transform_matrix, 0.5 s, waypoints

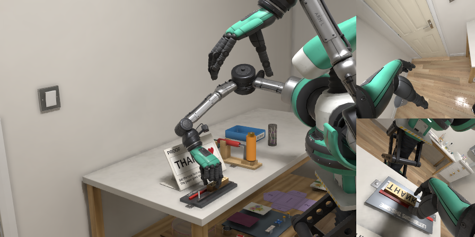R 434 -130 42, -1 0 -100, -78 63 1, 20, tips 15 22 124, 15 71 126, 6 44 72, -10 41 64, -21 39 58. L 379 356 510, 1 0 -100, -100 0 -1, 96, tips 15 12 123, 21 -106 124, 4 -106 125, -13 -107 122, -28 -104 102. Base. Camera 479 1275 652, 4 -97 -25, -100 -3 -4
right matrix: -0.631 -0.776 -0.011 0.434 -0.776 0.631 -0.004 -0.130 0.010 0.006 -1.000 0.042; gripper: 0.020; thumb: 0.015 0.022 0.124; index: 0.015 0.071 0.126; middle: 0.006 0.044 0.072; ring: -0.010 0.041 0.064; little: -0.021 0.039 0.058
left matrix: -0.002 -1.000 0.006 0.379 -1.000 0.002 0.002 0.356 -0.002 -0.006 -1.000 0.510; gripper: 0.096; thumb: 0.015 0.012 0.123; index: 0.021 -0.106 0.124; middle: 0.004 -0.106 0.125; ring: -0.013 -0.107 0.122; little: -0.028 -0.104 0.102
base: 0.000 0.000 0.000

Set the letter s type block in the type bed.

right matrix: -0.921 -0.390 -0.005 0.443 -0.390 0.921 -0.002 -0.188 0.005 0.000 -1.000 0.178; middle: 0.006 0.044 0.074; ring: -0.010 0.041 0.065; little: -0.021 0.039 0.060
left matrix: -0.001 -1.000 0.007 0.379 -1.000 0.001 0.002 0.356 -0.002 -0.007 -1.000 0.511
